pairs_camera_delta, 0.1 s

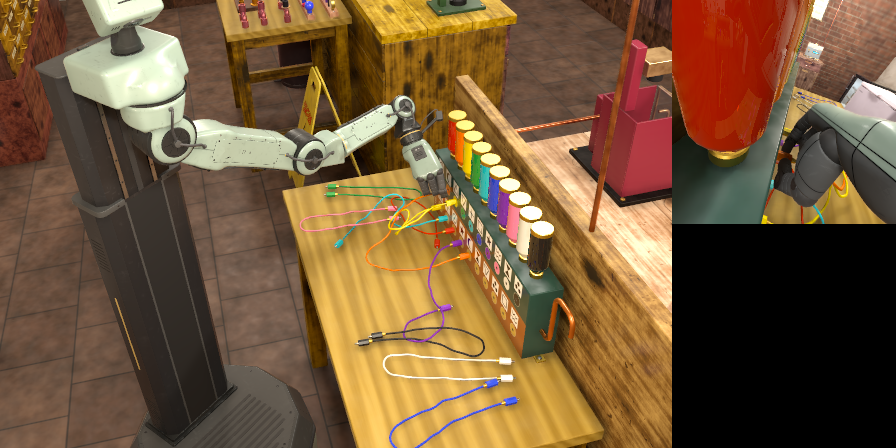R 297 -84 2039, 38 77 51, 10 51 -85, 1, tips 20 41 128, 24 68 132, 8 54 76, -13 51 68. Base. Camera 1331, -6 -79 -61

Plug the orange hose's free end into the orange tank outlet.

position x=+9 y=-3 z=+1 rotation rx=+0.2 ry=+0.2 rz=-0.5 grip=-1 thumb thumb_x=+5 thumb_y=+21 thumb_z=-12 index index_x=+5 index_y=-21 index_z=-14 middle middle_x=+0 middle_y=+0 middle_z=+0 ring ring_x=+0 ring_y=+0 ring_z=+0 | base forward=+0 left=+0 turn_left=+0.0
